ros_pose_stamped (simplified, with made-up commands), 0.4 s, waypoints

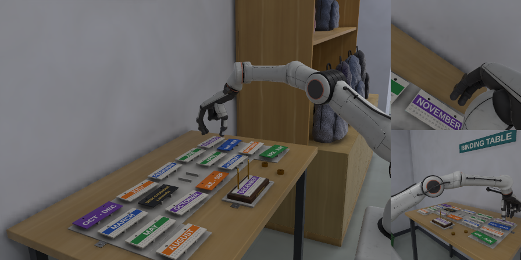R 824 -343 56, 0 1 -100, 100 -7 -1, 63, tips 22 24 177, 34 109 178, 9 109 178, -14 57 94, -30 55 84. Base. Camera 137 1026 542, 47 -83 -30, -88 -48 -5
pose: {position: {x: 0.8242, y: -0.3425, z: 0.0558}, orientation: {x: -0.733, y: -0.680, z: -0.003, w: 0.007}}
gripper: {position: 0.0635}
thumb: {thumb_x: 0.0217, thumb_y: 0.0240, thumb_z: 0.1767}
index: {index_x: 0.0335, index_y: 0.1087, index_z: 0.1778}
middle: {middle_x: 0.0086, middle_y: 0.1088, middle_z: 0.1776}
ring: {ring_x: -0.0142, ring_y: 0.0570, ring_z: 0.0939}
little: {little_x: -0.0301, little_y: 0.0553, little_z: 0.0842}
base: {forward: 0.0000, left: 0.0000, turn_left: 0.000}

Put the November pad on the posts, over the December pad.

pose: {position: {x: 0.8252, y: -0.3440, z: 0.0522}, orientation: {x: -0.734, y: -0.679, z: -0.005, w: 0.003}}
gripper: {position: 0.0636}
thumb: {thumb_x: 0.0217, thumb_y: 0.0238, thumb_z: 0.1767}
index: {index_x: 0.0335, index_y: 0.1081, index_z: 0.1779}
middle: {middle_x: 0.0087, middle_y: 0.1081, middle_z: 0.1776}
ring: {ring_x: -0.0143, ring_y: 0.0571, ring_z: 0.0937}
little: {little_x: -0.0296, little_y: 0.0552, little_z: 0.0843}
base: {forward: 0.0000, left: 0.0001, turn_left: 0.000}
